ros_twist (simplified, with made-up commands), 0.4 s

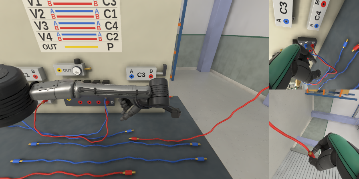R 516 -585 411, -1 -83 -55, 100 -1 0, 2, tips 14 36 124, 16 59 125, 6 45 62, -10 43 56, -22 42 51. L 499 47 196, 1 61 -79, -100 -1 -2, 10, tips 15 -29 125, 15 -65 125, 6 -44 74, -10 -40 66, -21 -39 59. Base. Head 0 22. Camera 138 1 501, 89 0 -46, 0 -100 0

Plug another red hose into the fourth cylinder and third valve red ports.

right_twist: {linear: {x: 0.032, y: 0.013, z: 0.092}, angular: {x: -0.09, y: 0.00, z: 0.00}}
right_gripper: {position: 0.000}
right_thumb: {thumb_x: -0.001, thumb_y: 0.010, thumb_z: -0.005}
right_index: {index_x: 0.004, index_y: -0.008, index_z: -0.003}
right_middle: {middle_x: 0.000, middle_y: 0.000, middle_z: 0.000}
right_ring: {ring_x: 0.000, ring_y: 0.000, ring_z: 0.000}
right_little: {little_x: 0.000, little_y: 0.000, little_z: 0.000}
left_twist: {linear: {x: 0.040, y: -0.111, z: -0.105}, angular: {x: 0.00, y: 0.00, z: 0.00}}
left_gripper: {position: 0.010}
left_thumb: {thumb_x: 0.000, thumb_y: 0.000, thumb_z: 0.000}
left_index: {index_x: 0.000, index_y: 0.000, index_z: 0.000}
left_middle: {middle_x: 0.000, middle_y: 0.000, middle_z: 0.000}
left_ring: {ring_x: 0.000, ring_y: 0.000, ring_z: 0.000}
left_little: {little_x: 0.000, little_y: 0.000, little_z: 0.000}
cmd_vel: {linear: {x: 0.000, y: 0.000}, angular: {z: 0.000}}
head: {pan: 0.00, tilt: 0.00}
